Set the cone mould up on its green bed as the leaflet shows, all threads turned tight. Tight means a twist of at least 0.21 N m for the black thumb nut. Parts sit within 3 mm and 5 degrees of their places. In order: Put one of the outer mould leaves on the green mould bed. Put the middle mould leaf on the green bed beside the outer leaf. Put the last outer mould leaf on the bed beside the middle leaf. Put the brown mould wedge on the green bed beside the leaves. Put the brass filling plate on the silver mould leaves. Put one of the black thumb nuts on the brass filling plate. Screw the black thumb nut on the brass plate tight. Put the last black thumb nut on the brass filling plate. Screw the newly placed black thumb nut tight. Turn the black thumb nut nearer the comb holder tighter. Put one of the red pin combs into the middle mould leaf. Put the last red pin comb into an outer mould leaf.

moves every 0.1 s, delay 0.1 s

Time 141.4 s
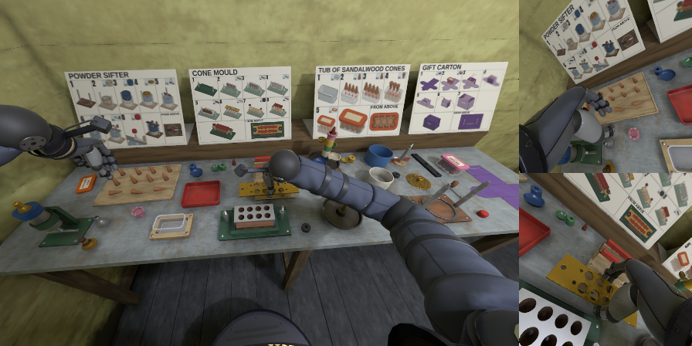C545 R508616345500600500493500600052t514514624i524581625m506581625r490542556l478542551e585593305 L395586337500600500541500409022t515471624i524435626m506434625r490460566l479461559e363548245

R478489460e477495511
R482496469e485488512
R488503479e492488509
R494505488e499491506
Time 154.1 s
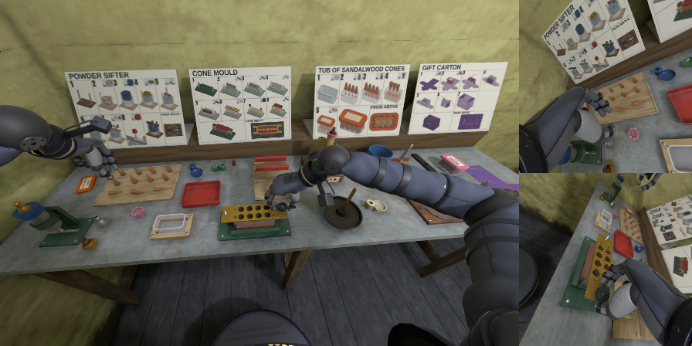C545 R518617327501600501402501518034t515521625i524570626m507570625r490540564l479539558e614574293 L395586337500600501541501409022t515471624i524435626m506434625r490460566l479461559e363548245

R483500494t501504500
R480500501t501507499
R483500510t500509499
R490500518t497511498
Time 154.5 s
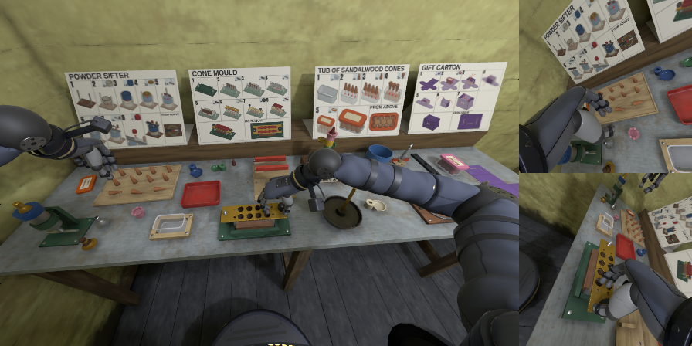C545 R511618325501600500402501518038t518517625i524570626m507570625r490540565l479539559e610575297 L395586337500600501541501409022t515471624i524435626m506434625r490460566l479461559e362548245

R501499521t494508499
R511500520t491504499
R519501512t491497500
R522502501t494492501
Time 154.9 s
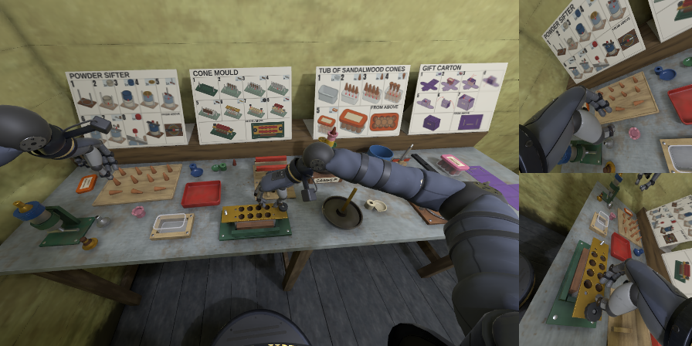C545 R511617332501600500402501518021t517534623i524570626m507570625r490540565l479539559e608575299 L395587337500600501541501409022t515471624i524435626m506434625r490460566l479461559e363548245

R518502490t497489502
R511502482t501488502
R500501480t504490502
R490500482t508494502
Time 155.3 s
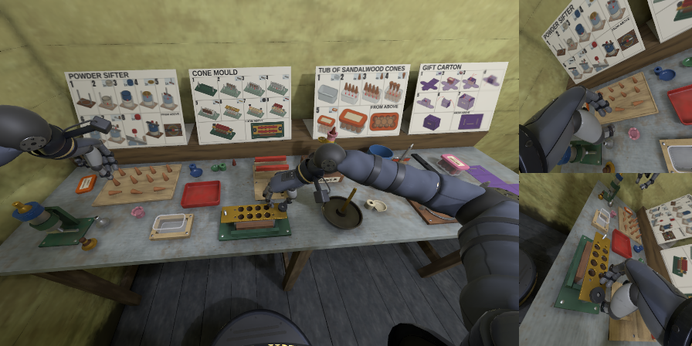C545 R517618329501600501402501518030t507525623i524570626m507570625r490540565l479539559e613574294 L395586337500600500541500409022t515471624i524435626m506434625r490460566l479461559e363548245

R483500490t509499501
R480501499t508504500
R483501510t506509500
R489500517t501512499e489500510
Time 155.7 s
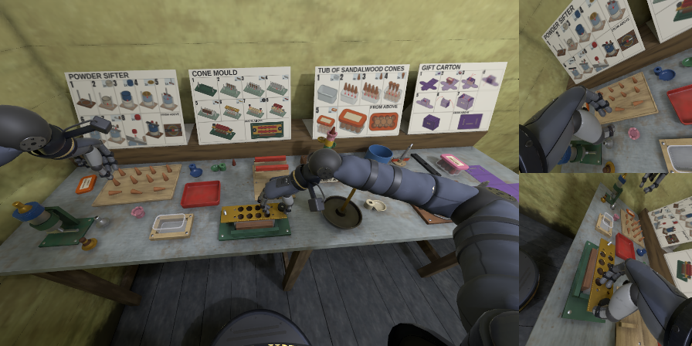C545 R512618325501600500402501518043t517512625i524570626m507570625r490540565l479539559e610576297 L395586337500600501541501409022t515471624i524435626m506434625r490460566l479461559e362548245

R500500521t496513499e496496505
R510500520t494511499
R519500514t491504500
R523502503500500500500t489495501
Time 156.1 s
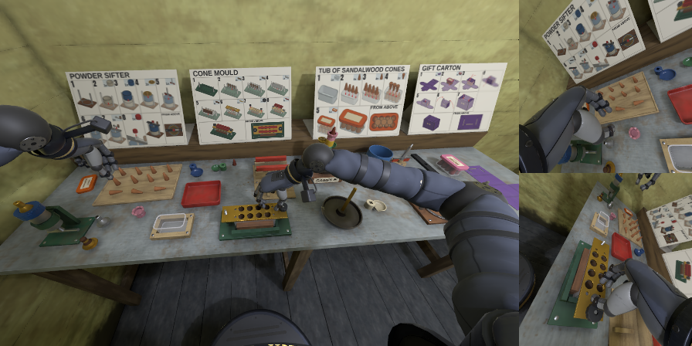C545 R510618331501600500402500519023t526532623i524570626m507570625r490540565l479539559e608575299 L395587337500600501541501409022t515471624i524435626m506434625r490460566l479461559e363548246

R521503491t488488502
R515503482t491482503
R503503478t498478504 L502499499
R492502479t503482503 L501499499
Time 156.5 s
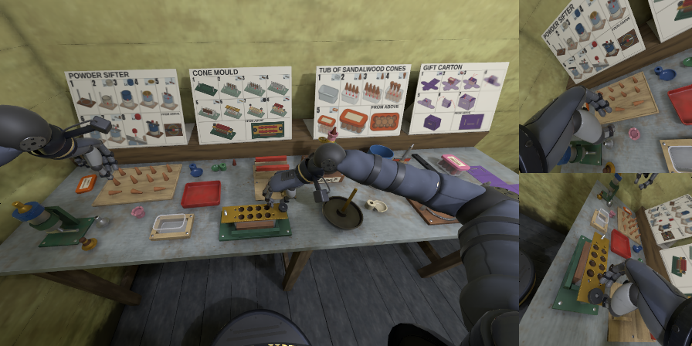C545 R517618330500600501402500519021t505534621i524570626m507570625r490540565l479539559e613574294 L395587337500600500541500409022t515471624i524435626m506434625r490460566l479461559e363548245

R483501488t508492502 L499499499
R479501499t511499501
R482501509t512507501
R489501516t509516500
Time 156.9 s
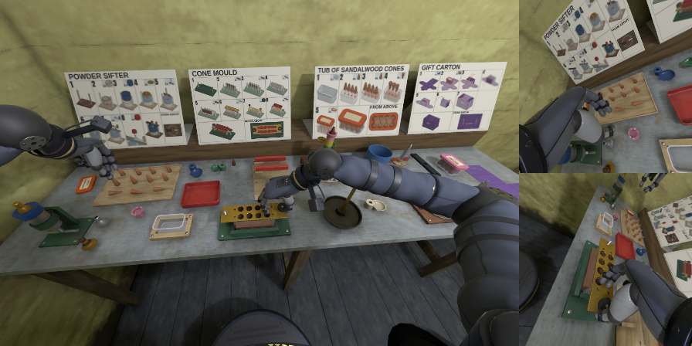C545 R512618325501600500402501519050t510505624i524570626m507570625r490540565l479539559e610575297 L395586337500600501541501409022t515471624i524435626m506434625r490460566l479461559e362548246

R498501520t502522500 L499501500
R507501521t495526499
R514500515t489528499
R518501508t484528498
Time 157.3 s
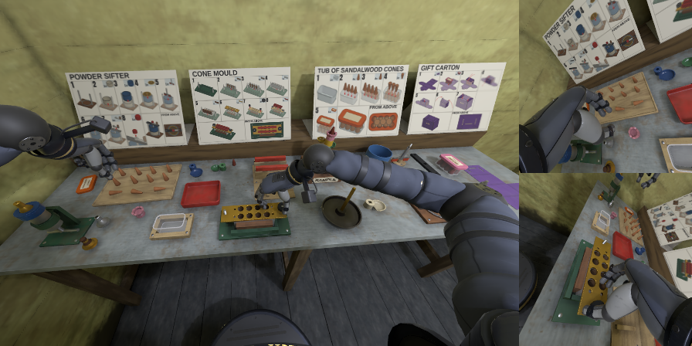C545 R511618331501600499402501519047t535507624i524570626m507570625r490540565l479539559e608576299 L395586337500600501541501409022t515471624i524435626m506434625r490460566l479461559e362548246

R515501500t479526497 L500502504
R509501493t480524496
R505500493t484521495
R504499497t488518495
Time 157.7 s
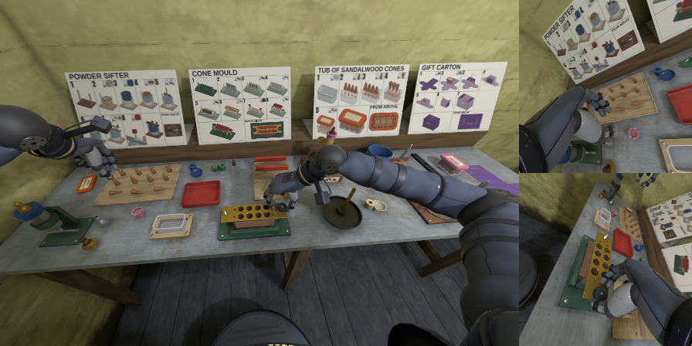C545 R518618329501600500402501519032t520523625i524570626m507570625r490540565l479539559e613575294 L395586337500600501541501409022t515471624i524435626m506434625r490460566l479461559e362548245

R502499500t491515495
Rt494512496
Rt498509497
Rt501507498
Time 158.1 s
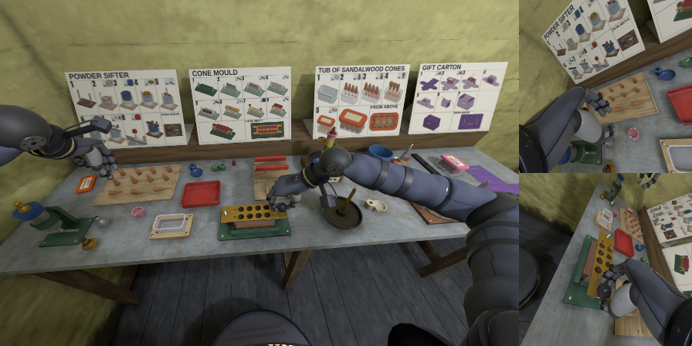C545 R519618327501600500402501519024t508531622i524570626m507570625r490540565l479539559e615574292 L395586337500600501541501409022t515471624i524435626m506434625r490460566l479461559e362548245

Rt502505499
Rt504503500
R500500500500500500500t505502500
Rt506501500
Rt506500500
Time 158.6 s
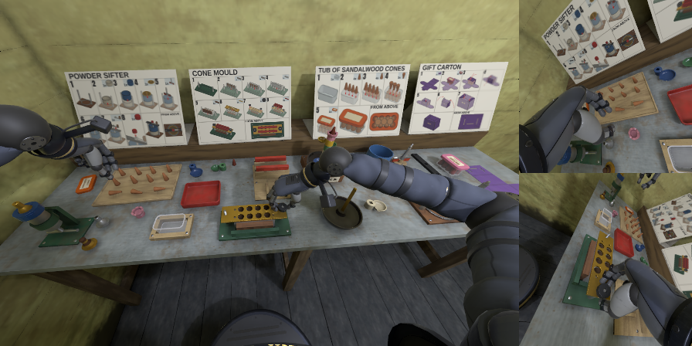C545 R520618327501600500402501519025t510530623i524570626m507570625r490540565l479539559e615574292 L395586337500600501541501409022t515471624i524435626m506434625r490460566l479461559e363548245

Rt506499500
R500500500t506499501
Rt505498501
hold
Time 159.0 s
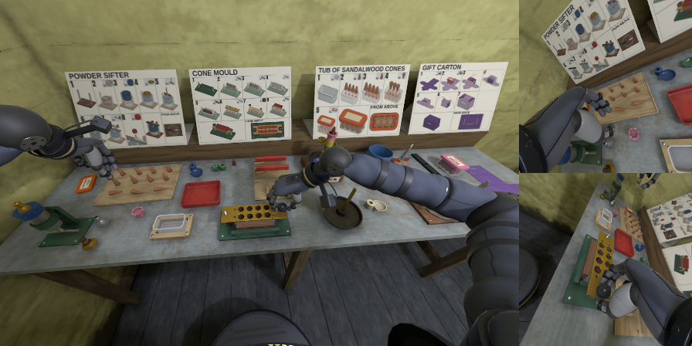C545 R520618328501600500402501519028t516527624i524570626m507570625r490540565l479539559e615574292 L395586337500600501541501409022t515471624i524435626m506434625r490460566l479461559e363548245

Rt500497500
Rt498497500
Rt498495500i499502500m500502500
hold
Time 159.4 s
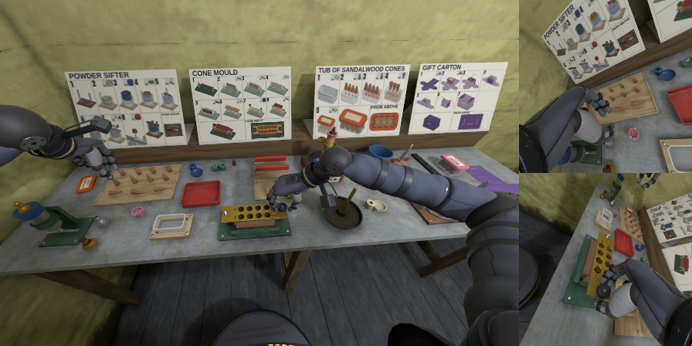C545 R520618328501600500402501519031t516524624i524570626m507570625r490540565l479539559e615574292 L395586337500600501541501409022t515471624i524435626m506434625r490460566l479461559e363548245

Rt499498500
hold
R500499500
R499498499l500500501
hold
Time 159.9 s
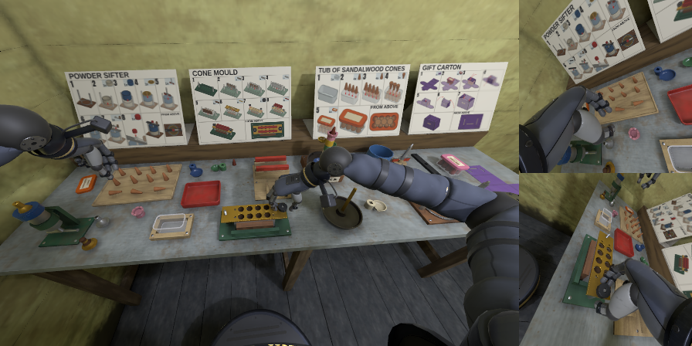C545 R520618328501600500402501519035t515522624i523572626m507572625r490540565l479539559e615574292 L395586337500600501541501409022t515471624i524435626m506434625r490460566l479461559e363548245

R499499500
hold
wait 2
R498500500500500501500
R496501500
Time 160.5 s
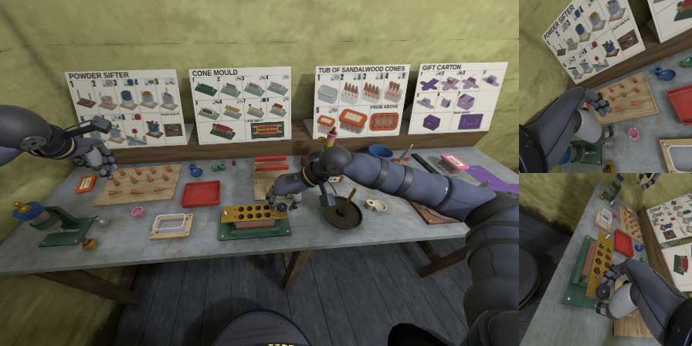C545 R519618328501600500402501519035t515522624i523572626m507572625r490540566l478539560e615574292 L395586337500600501541501409022t515471624i524435626m506434625r490460566l479461559e363548245

R494501500
R493500498
R492500494
R489500490
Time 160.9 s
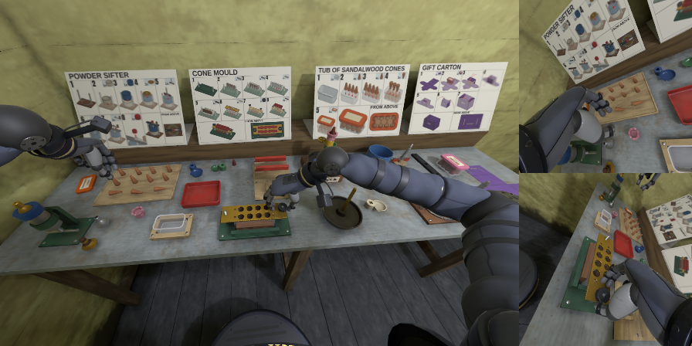C545 R517618327500600500402500519038t515519624i523572626m507572625r490540566l478539560e613575293 L395586337500600501541501409022t515471624i524435626m506434625r490460566l479461559e363548245

R484500493t501504500
R481500499t501506500
R483499508t500509500
R488499516t498510499
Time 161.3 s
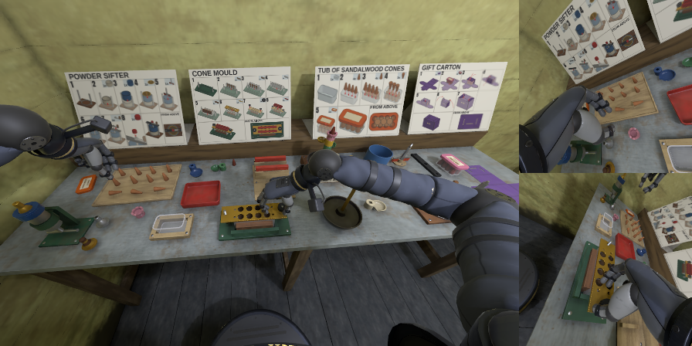C545 R511618325500600500402500519042t517515625i523572626m507572625r490540566l478539560e610576296 L395586337500600501541501409022t515471624i524435626m506434625r490460566l479461559e362548246

R498500520t495509499
R507501520t491504499
R515501514t490498500
R520502506t492493501
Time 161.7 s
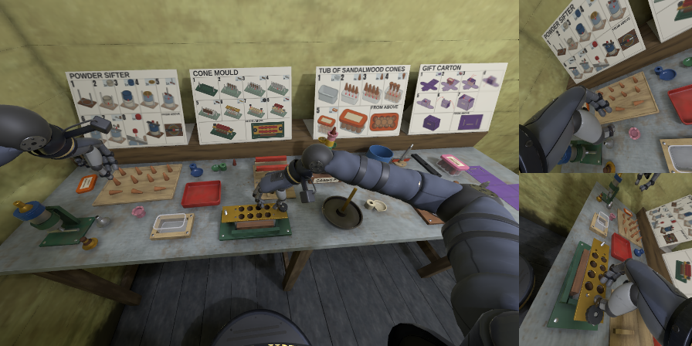C545 R510618331500600500402500519026t519531623i523572626m507572625r490540566l478539560e607577299 L395587337500600501541501409022t515471624i524435626m506434625r490460566l479461559e363548245

R520502496t495490501
R515502487t499488502
R507501482t502488501
R499500481t506491501
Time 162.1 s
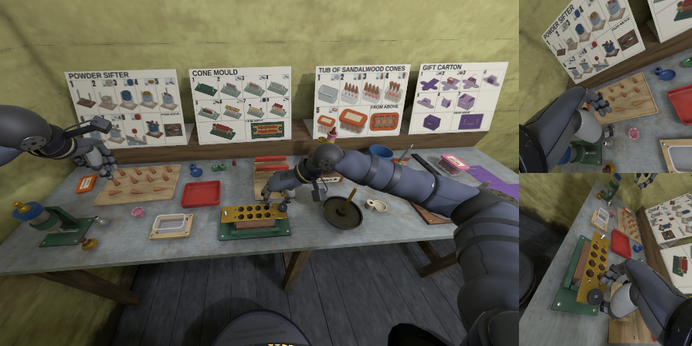C545 R516618330500600500402500519031t507525623i523572626m507572625r490540566l478539560e612576294 L395586337500600500541500409022t515471624i524435626m506434625r490460566l479461559e363548245

R498500484t508496501
R501500490t508501501
R507500501t505504500
R510499510t501504500
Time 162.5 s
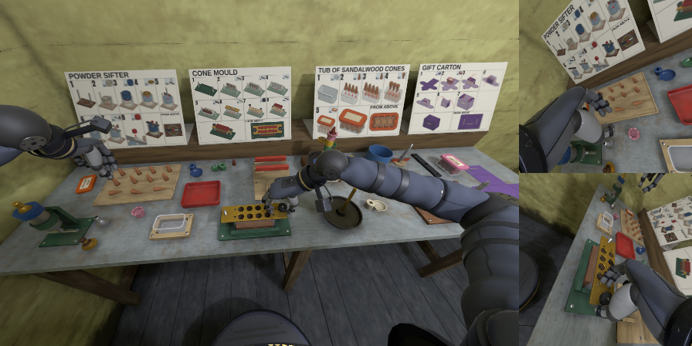C545 R516618325500600500402500519040t514516625i523572626m507572625r490540566l478539560e614576293 L395586337500600501541500409022t515471624i524435626m506434625r490460566l479461559e363548245

R508499510t500504500
hold
hold
hold
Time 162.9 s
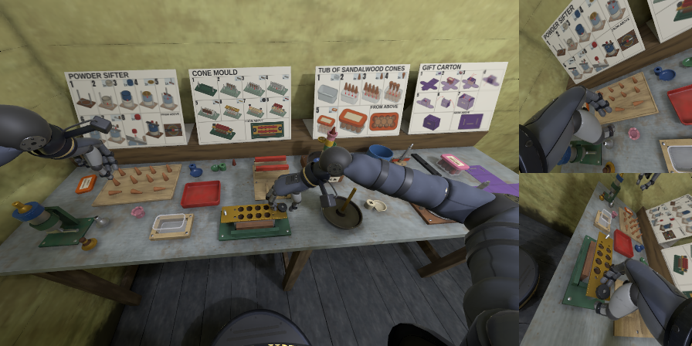C545 R519618327500600500402500519036t515521625i523572626m507572625r490540566l478539560e615575291 L395586337500600501541501409022t515471624i524435626m506434625r490460566l479461559e363548245

hold
R501496500t500496500i500504500m500504500
R501491499t500490500i500510500m500510500
R500485499
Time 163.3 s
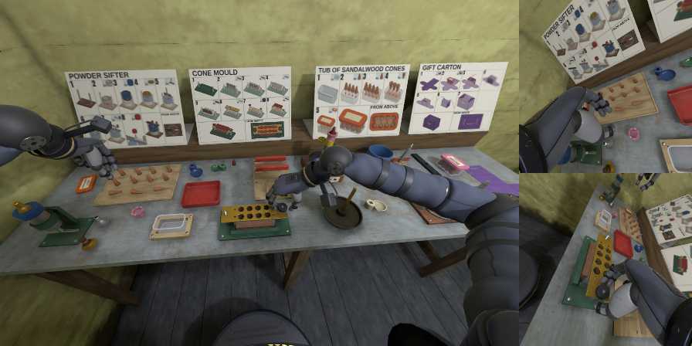C545 R519617327500600500402500519039t515520625i523574626m507574625r490540566l478539560e615575291 L395586337500600501541501409022t515471624i524435626m506434625r490460566l479461559e363548245

R500479500500500501500e502489502
R503471502500502501500
R509466504500505500500
R521466508500511500500
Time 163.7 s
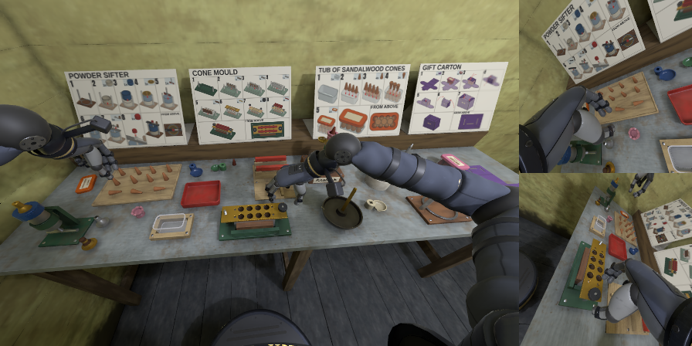C545 R520607328499600500402499521055t515512625i523582626m507582625r490540566l478539560e616571292 L395586337500600501541500409022t515471624i524435626m506434625r490460566l479461559e363548245

R533470513500516500500
R543479517500519500500
R548490520499519500500
R550499521499519500500
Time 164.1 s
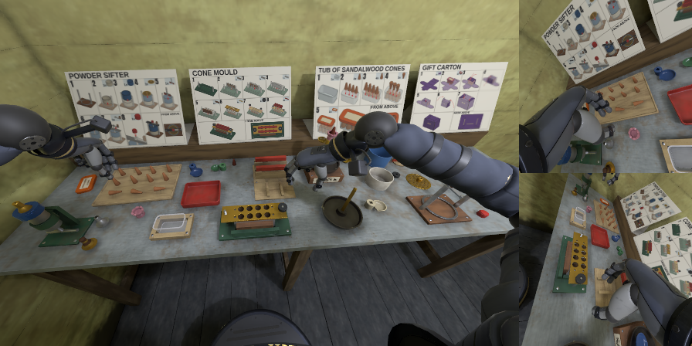C545 R535596334499600501410499543055t515512625i523582626m507582625r490540566l478539560e623565285 L395586337500600501541501409022t515471624i524435626m506434625r490460566l479461559e363548245

R550504521500519500500
R550507521500520499500
R550508521500520499500
R550508521500519500500
